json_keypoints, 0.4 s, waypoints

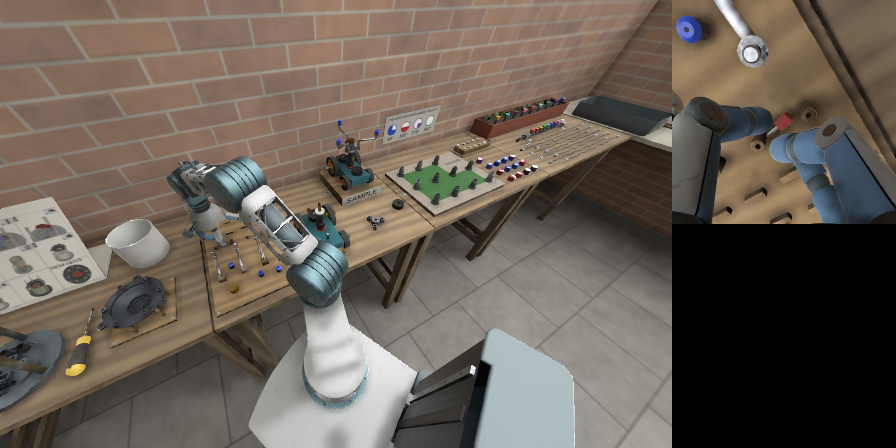R 660 -85 909, 0 0 -100, 96 -28 0, 34, tips 0 -26 158, -2 0 148, 0 26 157, -126 0 136. Base. Head -54 46. Camera -13 98 1560, 40 -56 -72, -81 -59 0
{"arm": {"points": [660.4, -85.0, 1028.6, 634.7, -77.5, 908.6, 686.2, -92.6, 908.6], "thumb": [0.0, -26.4, 157.8], "index": [-2.4, 0.0, 148.1], "middle": [0.0, 26.3, 157.4], "ring": [-126.2, 0.0, 135.5]}, "base": [0.0, 0.0, 0.000], "head": [-0.946, 0.810]}

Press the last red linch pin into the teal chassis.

{"arm": {"points": [661.0, -85.8, 1026.0, 635.5, -78.4, 906.0, 686.7, -93.3, 906.0], "thumb": [0.0, -26.2, 157.7], "index": [-21.2, 0.0, 128.6], "middle": [0.0, 26.6, 157.8], "ring": [-126.4, 0.0, 134.8]}}
